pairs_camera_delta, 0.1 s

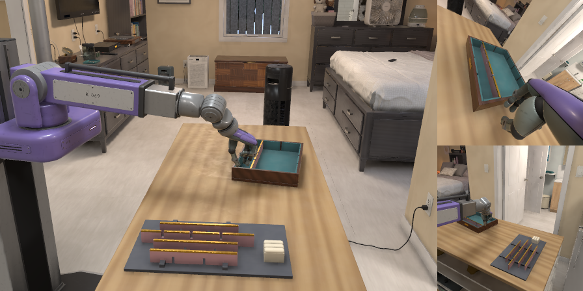R 76 53 1346, 0 93 37, 88 -18 44, 16, tips 14 32 122, 24 64 123, 6 63 123, -9 32 78, -18 33 70. Base. Camera 618, 0 -94 -35

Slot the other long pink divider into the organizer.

position x=-22 y=+22 z=-56 rotation rx=-0.3 ry=-9.7 rz=-3.3 grip=+1 thumb thumb_x=+0 thumb_y=+0 thumb_z=+0 index index_x=+0 index_y=+0 index_z=+0 middle middle_x=+0 middle_y=+0 middle_z=+0 ring ring_x=+0 ring_y=+0 ring_z=-1 little little_x=+0 little_y=+0 little_z=+0 | base forward=+0 left=+0 turn_left=+0.0
